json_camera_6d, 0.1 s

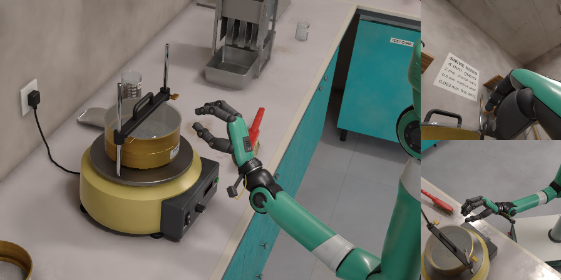R -23 -53 1822, -80 -36 48, 26 -93 -26, 19, tips 21 38 153, 30 78 155, 6 78 154. Camera 1257, 8 -83 -55
{"arm": {"position": [-0.023, -0.053, 1.822], "rotation": [-0.539, 0.084, -0.838, 0.261, -0.929, -0.261], "gripper": 0.019, "thumb": [0.021, 0.038, 0.153], "index": [0.030, 0.078, 0.155], "middle": [0.006, 0.078, 0.154]}}

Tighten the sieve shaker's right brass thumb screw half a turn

{"arm": {"position": [-0.020, -0.065, 1.842], "rotation": [-0.538, 0.195, -0.820, 0.221, -0.906, -0.361], "gripper": 0.020, "thumb": [0.021, 0.038, 0.153], "index": [0.030, 0.079, 0.155], "middle": [0.006, 0.078, 0.154]}}
